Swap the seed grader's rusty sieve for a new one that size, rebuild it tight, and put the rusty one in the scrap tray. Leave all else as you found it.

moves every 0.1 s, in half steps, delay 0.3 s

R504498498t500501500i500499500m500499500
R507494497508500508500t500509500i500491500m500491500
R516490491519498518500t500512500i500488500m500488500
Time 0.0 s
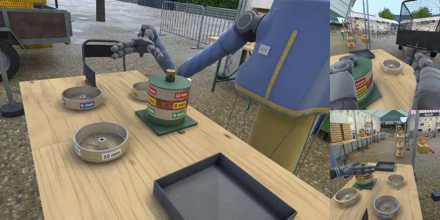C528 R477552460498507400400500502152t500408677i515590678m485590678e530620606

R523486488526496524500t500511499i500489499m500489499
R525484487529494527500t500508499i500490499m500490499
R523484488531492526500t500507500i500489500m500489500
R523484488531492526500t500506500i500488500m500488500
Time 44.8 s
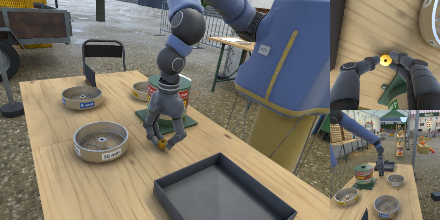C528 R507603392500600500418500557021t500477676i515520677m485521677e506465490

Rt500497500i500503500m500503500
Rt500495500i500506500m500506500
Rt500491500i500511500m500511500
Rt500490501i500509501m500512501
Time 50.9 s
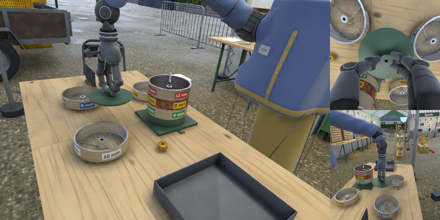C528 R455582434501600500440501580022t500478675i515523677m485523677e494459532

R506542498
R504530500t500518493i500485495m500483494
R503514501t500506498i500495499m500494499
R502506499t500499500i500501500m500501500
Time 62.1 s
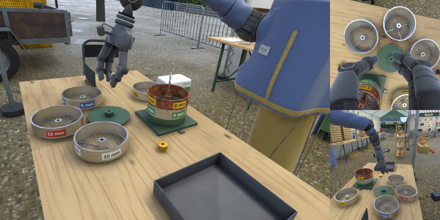C528 R459564426475595483435497576036t500470677i515528678m485529679e494456545

R600462531499494498500e517476539
R600466531499494498500e514480538
R600472529497494499500e515480535
R600478529497494499500e513482531
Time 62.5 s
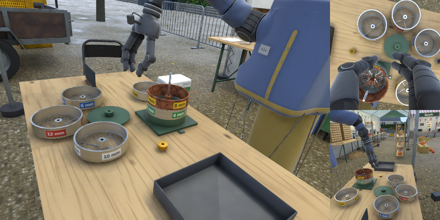C528 R480555432475595480433498574036t500470677i515528678m485529679e498449555

R585492526e507492521
R565510520499496498500e498502512
R539538509e487518499
R519564503t500503500i500498500m500497500e476534489
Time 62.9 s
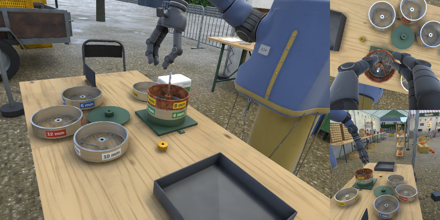C528 R501549439475594477430499571036t500470677i515528678m485529679e502444562

R506580498t500506500i500495500m500494500e471546482
R502588499i500495500m500494500e467552479
R503588501t500506500i500495500m500494500e467554479
R504584500t500505500i500495500m500494500e469552479
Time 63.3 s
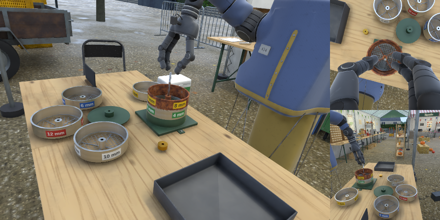C528 R510557442476594476428500570035t500471677i515528678m485528679e501446561

R504572500t500502499i500499499m500498499e475546482
R504552498t500506498i500495499m500494498
R504528500t500501500i500497500m500499500
R503508501t500499500i500500501
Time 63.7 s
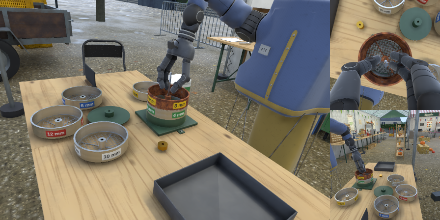C528 R510579442477594476428500570019t500479677i515521678m485520679e493458555

Rt500502499i500499499m500498499
Rt500510496i500494497m500494497
Rt500519492i500487495m500486495
Rt500518492i500487495m500486495
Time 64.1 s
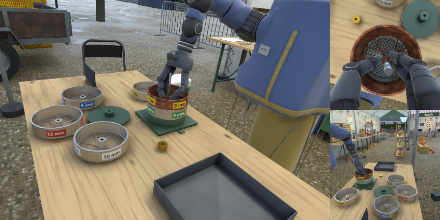C528 R510584442476594476428500570016t500480676i515519678m485518678e492461553

Rt500519491i500487495m500485494
Rt500522489i500485494m500483493
Rt500519491i500488495m500485494
Rt500517492i500489496m500487495
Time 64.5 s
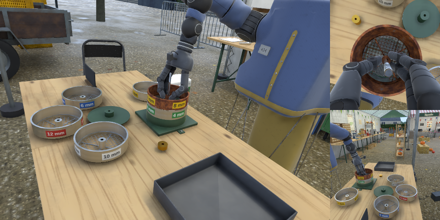C528 R510584442477594476428500570011t500483675i515517677m485516677e492461553

R502490499502500499500t500520491i500487495m500484494
R501472497513500499500t500517493i500490496m500487495
R500448496519500498500t500519491i500489495m500486494
R502426495515500500500t500522489i500487494m500484493
R502412499509500500500t500524488i500484494m500481492e531446506
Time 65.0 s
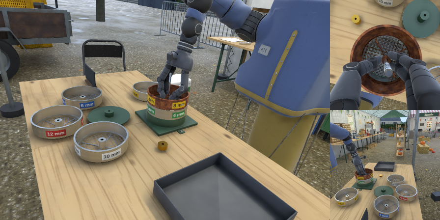C528 R510584442477594477428500570010t500483675i515516676m485516677e492460553

R503404501t500524488i500484494e533446521
R500402500e531452526
R500404500i500484493m500481491e529456527
R499414494e526462519
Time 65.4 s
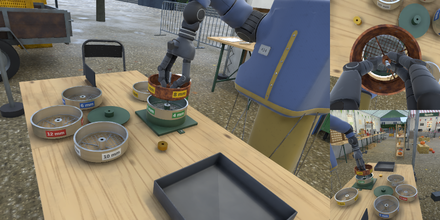C528 R510571442478597486428493569009t500484675i515516676m485515677e498450549

R492436477
R486462454500498500500i500485493
R476480425500496500500t500518492i500489496m500486494
R469492409500496500500t500519491i500488495m500485493
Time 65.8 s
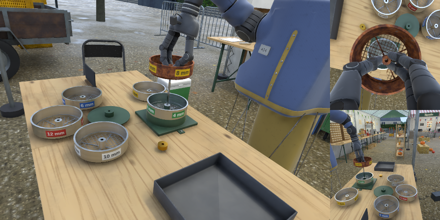C528 R510551441478597486428493569009t500484675i515515676m485515677e504440554

R467500399t500522489i500486494m500482492e502508414
R467504399499496503500t500524488i500484493m500480491
R467510399499496503500
R466514401499496503500
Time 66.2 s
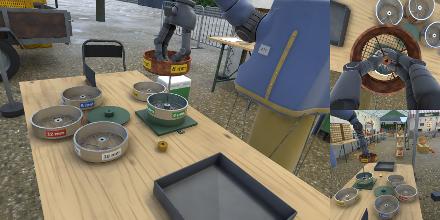C528 R505547427479597487427493568009t500484675i515516677m485515677e505439543

R464518402498496501500
R466522401498496501500
R466528401499496503500
R467530403497496503500
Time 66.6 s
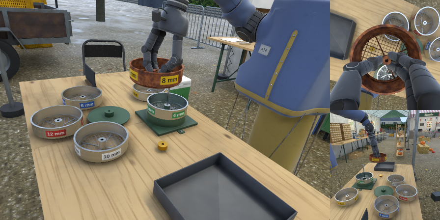C528 R496549405479597487425493566009t500484675i515516677m485515677e507442523

R468534407497496503500e513540414
R468538407497496503500e516544410
R469544409498496501500e517552412
R471550412498496501500
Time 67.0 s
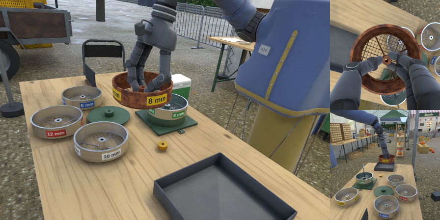C528 R487557381480597486423493563009t500484675i515516677m485515677e509452498

R471558419497496503500
R473564422497496503500
R476572430499496503500
R479580437499496503500
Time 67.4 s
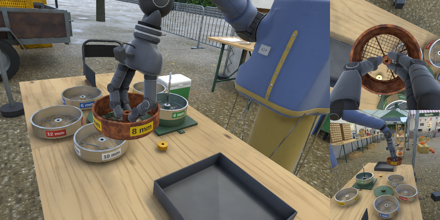C528 R480568362481597485421494561009t500484675i515516677m485515677e514463479

R484588453497496503500
R488590468
R494578481498498501500
R499562492498498501500
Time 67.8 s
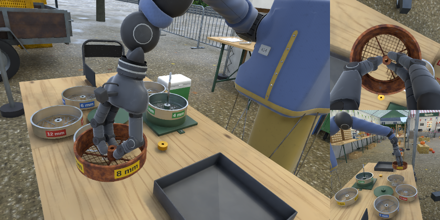C528 R475582348481597485419493559009t500484675i515516677m485515677e517475467

R502542499499498503500
R502528504t500515493i500490496m500487494
R503512501t500504499i500497499m500497499
R501504502t500499500i500501500m500501500
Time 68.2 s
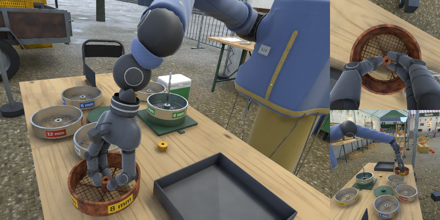C528 R473600343481597484418494557009t500484675i515516677m485515677e517487460

Rt500498500i500502500m500502500
Rt500497500i500503500m500503500
R503502501t500495500i500505500m500506500
Rt500490501i500510501m500511501
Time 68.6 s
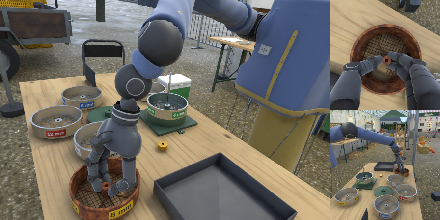C528 R473603343480597483418493557011t500483675i515517677m485517677e517489460

R503500501i500508501m500513502
Rt500493501m500512502
R503494501t500494501m500509501
R503472501m500507501
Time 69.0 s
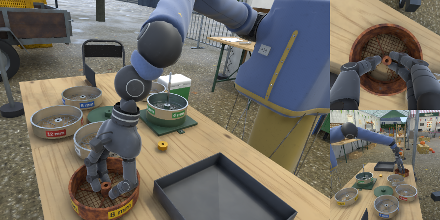C528 R473604343480597484418493557026t500475675i515525677m485523677e517490460

R503446501t500498501m500501501
R502424504t500501500m500496500
R505422515500502500500m500495500
R505434541500506500500
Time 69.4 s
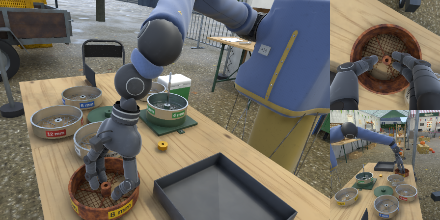C528 R473600343480597484418493557039t500469676i515527678m485534678e517486461

R508450569500510500500t500501500m500498500
R509458592497510499500
R512468604497510499500
R512474608499512498500
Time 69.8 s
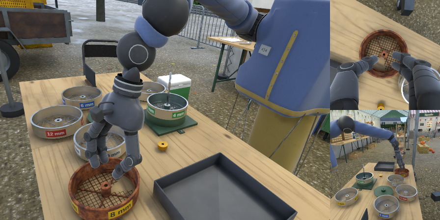C528 R474587347479596484419493559036t500470676i515527678m485529678e516478466

R513480606502512499500
R514482607500510500500
R513486610499510498500
R511488611501512497500
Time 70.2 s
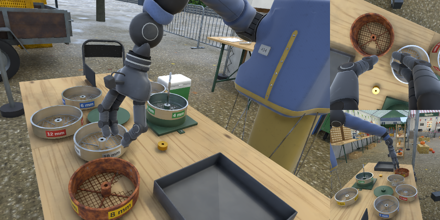C528 R476580368478596483424494565035t500470677i515527678m485529678e506467488

R514492607502512499500
R513492606500510500500e481484591
R513492610499510498500
R513494612499512498500
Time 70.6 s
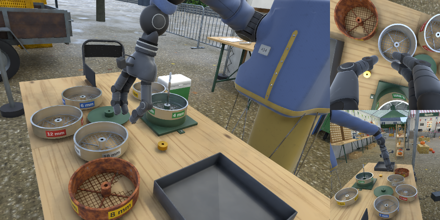C528 R478577395476596484431495572035t500470677i515527678m485529678e498460515

R514496607500512500500
R514498607502512499500
R513498606500510500500e494496592
R512498608500510500500e497498599
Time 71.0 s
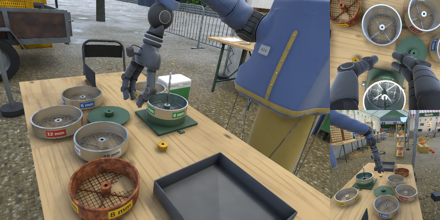C528 R481575416475595484436496577035t500470677i515527678m485529678e495458532

R514500607499512498500e499504598
R514504607499512498500
R514504607500510500500
R512508608500510500500
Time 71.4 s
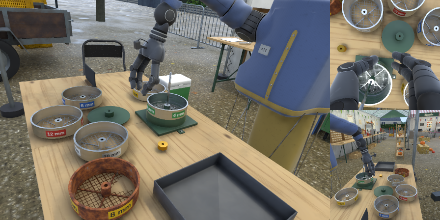C528 R483575440473595484442497582035t500470677i515527678m485529678e494456553

R512508604500512500500e511516600
R513512606500512500500e515518600
R513516606500512500500e516528602
R511524602500510500500e515538600
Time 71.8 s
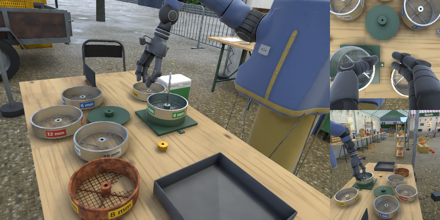C528 R486577463472595485449498586035t500470677i515527678m485529678e495459576

R511530591500510500500e513542590
R509532561500508500500e506536560
R506530534500506500500e501528532
R505516511
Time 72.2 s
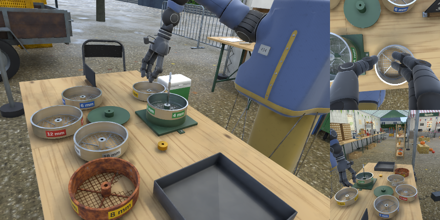C528 R488581487470594486456500590035t500470677i515527678m485529678e499464599

hold
hold
hold
hold
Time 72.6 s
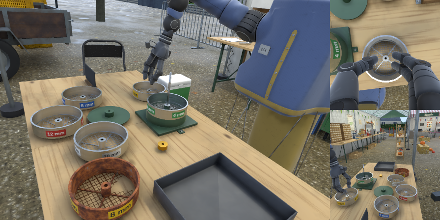C528 R489587496470594486460500592035t500470677i515528678m485529678e500469607

R503516501t500505500i500496500m500494500
R503538501
R501550502t500505500i500496500m500494500
R503554503t500505500i500496500m500494500
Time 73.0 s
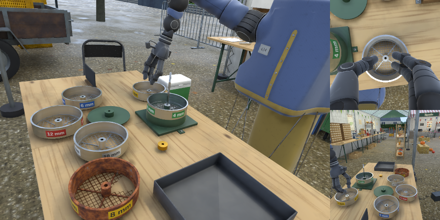C528 R489588496470594487460500592035t500471677i515527678m485528678e500469607

R503548503t500505500i500496500e488530497
R504536500i500496500
R504518498i500499500m500498499
Rt500505498i500497499m500495498
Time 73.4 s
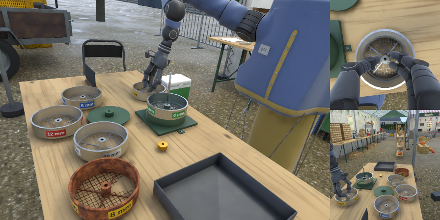C528 R489599497470594487460500592022t500477676i515522678m485521678e496476605

Rt500507497i500496498m500494498
hold
R502498499t500512495i500492497m500491497
Rt500517493i500488496m500487495
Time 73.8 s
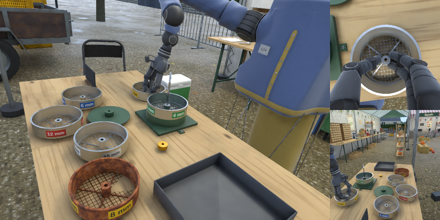C528 R489603497470594487460500592015t500480676i515519677m485517677e495478604

Rt500517493m500487495
Rt500517493i500487496m500485495
hold
Rm500485494
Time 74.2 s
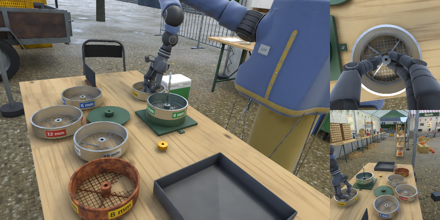C528 R489603497470594487460500592012t500483675i515517676m485516677e495478604

R504494498
R504476498
R504454498500498500500
R504428494502494499500t500519491i500485493m500483493e521466519
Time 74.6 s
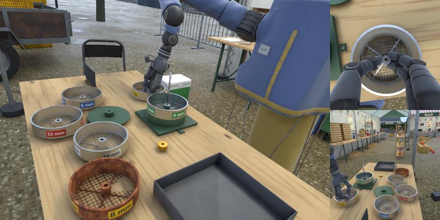C528 R489603497470594487460500592011t500483675i515517677m485516678e495478603

R504410489504490498500t500518492i500485494m500486495e526454515
R507398482504488500500t500520490i500483492m500484493e527448508
R510398474504488500500t500523488i500481491m500482492e523448499
R515402463504488498500t500524488i500480491m500481492e520448485
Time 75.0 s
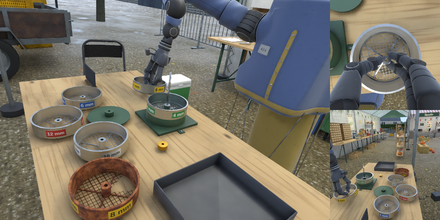C528 R489592496471595487458500591009t500484675i515517677m485514677e497474605

R518408455504488498500e517446473
R522414445504488498500e514446461
R525420437504488498500e512448451
R529430431504488498500e510452441
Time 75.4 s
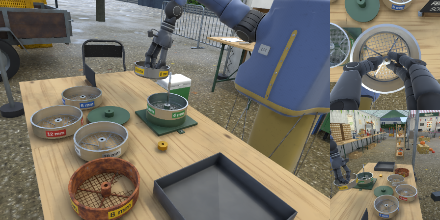C528 R492569489473595487449497586009t500484675i515517677m485514677e503458602

R531436426504488500500e508454433
R533446420504488500500e506458428
R533454416502488499500e505466426
R535464411502488499500e503470420
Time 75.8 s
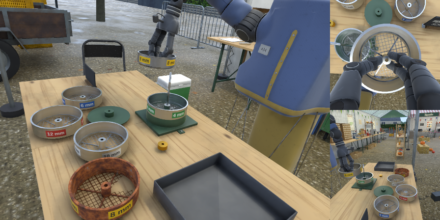C528 R498554474475596488441495581009t500484675i515517677m485514677e506445588

R537474410502488499500e502474414
R536486412502488499500e500484415
R534496418502488499500e498492420
R528508438501490497500e496502441
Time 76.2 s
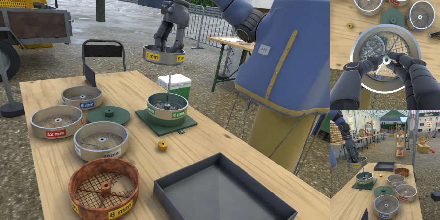C528 R504547457476596488435493576009t500484675i515517677m485514677e507439574

R518512462499494498500
R509508485
R505500496
hold
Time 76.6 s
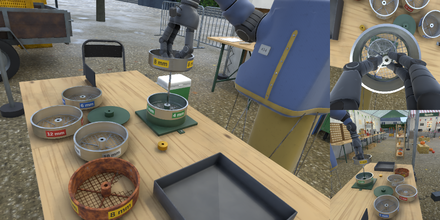C528 R510548442478597488429493570009t500484675i515517677m485514677e508436556

hold
R504506500504500498500
R505516502508500499500
R503518501506500499500
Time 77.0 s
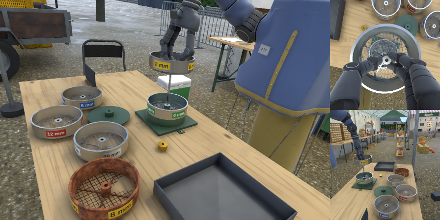C528 R510549441479597487429494570009t500484675i515517677m485514677e507436554

R502512499
R503510501
R503510501
R503510501502500499500
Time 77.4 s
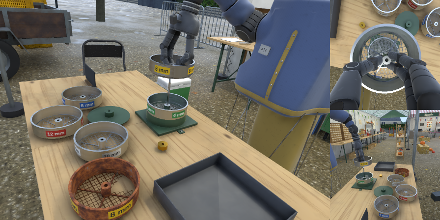C528 R511553441480597491429492570009t500484675i515517677m485514677e507437550

hold
hold
R502506499
R501502497
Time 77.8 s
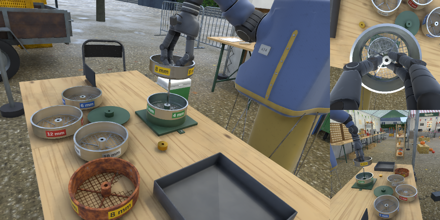C528 R511553441480597491429491570009t500484675i515517676m485514677e506438550

R500502496t500523489i500479491
R503502497
R506502498
R508502499
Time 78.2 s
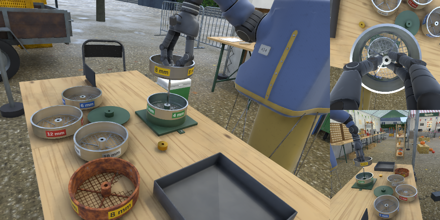C528 R511553441480598491429491570009t500484675i515517677m485514677e506438549

R507502501
hold
R504502505
hold
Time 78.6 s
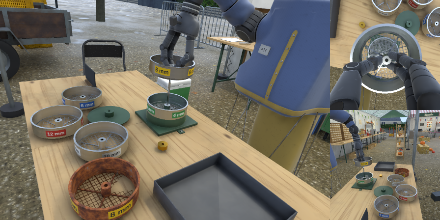C528 R511553440480598491429491570009t500484675i515517676m485514677e506438549

R502502504
R499502503
R498502501
R499502498500500500500
